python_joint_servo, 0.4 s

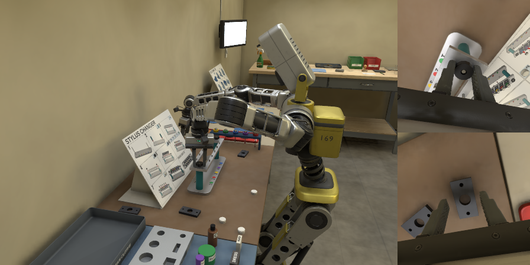R joints 89 28 -106 40 99 -69 18, 639 -318 38, 17 -2 -99, -12 -99 0, 52. L joints 124 42 -125 112 -71 71 164, 409 183 130, 0 0 -100, 97 26 0, 28. Torso joints 402. Base. Camera 87 1332 707, 26 -90 -35, -96 -27 0
right.servo_j([1.550, 0.492, -1.844, 0.691, 1.725, -1.213, 0.315])
right.gripper.move(0.052)
left.servo_j([2.156, 0.732, -2.184, 1.951, -1.237, 1.246, 2.864])
left.gripper.move(0.028)
torso.move(0.402)
base.move(0.000, 0.000, 0.000)

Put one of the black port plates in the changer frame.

right.servo_j([1.501, 0.475, -1.833, 0.656, 1.716, -1.176, 0.301])
left.servo_j([2.155, 0.732, -2.184, 1.950, -1.237, 1.246, 2.862])
left.gripper.move(0.000)
